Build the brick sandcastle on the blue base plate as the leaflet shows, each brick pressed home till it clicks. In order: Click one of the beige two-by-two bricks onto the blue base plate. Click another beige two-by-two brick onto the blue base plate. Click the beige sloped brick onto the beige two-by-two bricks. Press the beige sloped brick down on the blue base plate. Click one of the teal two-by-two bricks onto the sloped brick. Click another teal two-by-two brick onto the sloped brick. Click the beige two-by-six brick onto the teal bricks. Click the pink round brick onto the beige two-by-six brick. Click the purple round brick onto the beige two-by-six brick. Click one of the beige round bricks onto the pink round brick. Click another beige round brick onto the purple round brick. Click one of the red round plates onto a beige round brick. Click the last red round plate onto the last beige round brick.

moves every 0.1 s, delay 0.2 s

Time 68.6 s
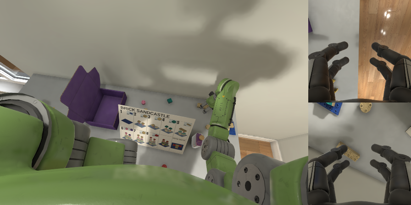C563 R584690336499600503415501447046t518469647i518531647m482530646r482469647e559630263 L375667256500600500482500402046t518531647i518469647m482469647r482531647e447631253

R458496516500462500500e490490512 Le500500500
R457496517500462500500
R455498517500462500500
R453501518500464500500
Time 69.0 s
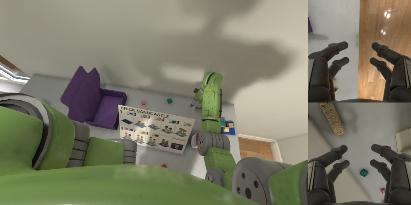C563 R566689344498600501458500409046t518469647i518531647m482530646r482469647e555627269 L375668256500600500482500402046t518531647i518469647m482469647r482531647e447631253

R451506519500467500500
R451510520501472500500
R453513520501477499500
R459517517501483499500
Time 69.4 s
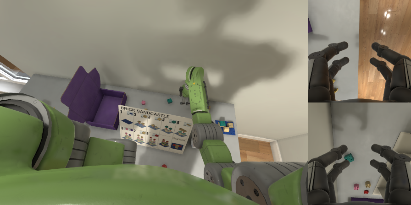C563 R545691353499600499508499400046t518469647i518531647m482530646r482469647e548624278 L375668256500600500482500402046t518531647i518469647m482469647r482531647e447631253

R466520514501487500500
R478519509501492501500
R490515504502496501500
R498509500
